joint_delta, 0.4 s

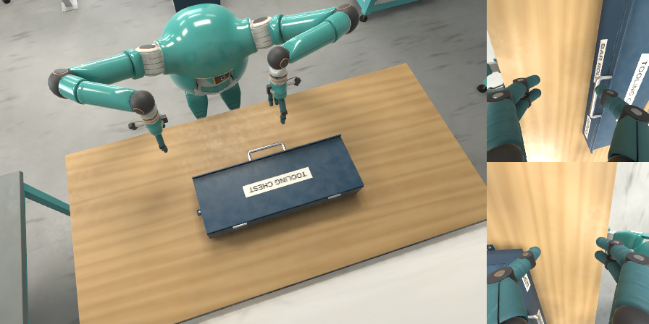R joints 151 95 -96 124 -61 94 59, 394 -260 158, -1 0 -100, -100 0 1, 85, tips 0 -51 146, 12 50 146, -12 50 147. L joints 152 85 -91 130 -70 86 74, 419 187 170, 24 0 -97, 97 -1 24, 84, tips 0 52 145, 12 -50 147, -12 -50 147. Torso joints 343. Base. Camera 998 -104 1180, -38 9 -92, 28 96 -2

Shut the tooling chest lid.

R500500500500500500500501t500500500i500500500m500500500 L497517503475552535462501t500500500i500500500m500500500 B500500500
